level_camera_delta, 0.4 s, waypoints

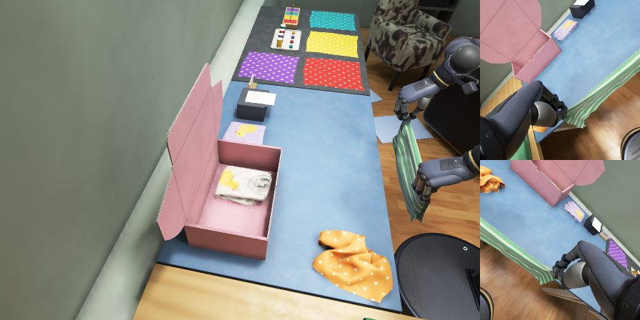R 531 620 748, 11 99 -2, -99 11 12, 0, tips 17 41 123, 22 52 126, 8 50 125, -13 47 122, -27 48 109. L 473 621 462, 10 99 -4, 94 -11 -33, 0, tips 15 -41 125, 22 -52 126, 2 -47 124, -13 -47 122, -28 -49 109. Base. Camera 1588, 0 73 68, 100 1 0

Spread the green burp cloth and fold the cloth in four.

R502530499500500498500t503535480i496475488m497490494r500500500l500500500 L501529499499500498500t505461477i497525488m502508496r500500500l500499500 B500500500
